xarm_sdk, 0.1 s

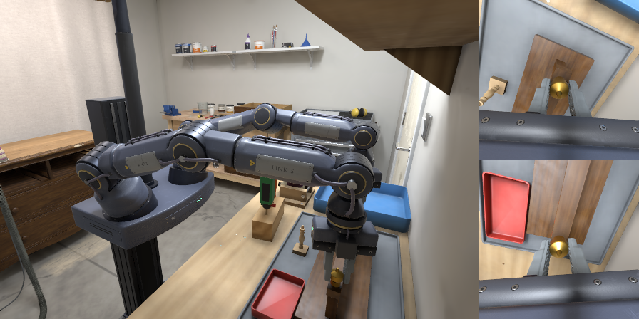R 696 -148 143, 0 0 -100, 95 30 0, 25. L 699 172 143, 0 0 -100, 95 30 0, 25. Base. Camera 722 -597 542, -46 82 -33, 88 48 -1
right.set_servo_cartesian([696.3, -148.1, 143.2, 179.9, -0.1, 107.6])
right.set_gripper_position(196)
left.set_servo_cartesian([698.6, 172.4, 142.6, -179.9, -0.1, 107.3])
left.set_gripper_position(196)
base.move(0.0, 0.0, 0.0)

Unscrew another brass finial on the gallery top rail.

right.set_servo_cartesian([696.1, -148.2, 143.4, 179.5, -0.1, 136.1])
right.set_gripper_position(127)
left.set_servo_cartesian([698.8, 172.3, 142.7, -179.9, -0.2, 135.3])
left.set_gripper_position(127)
base.move(0.1, -0.1, 0.0)
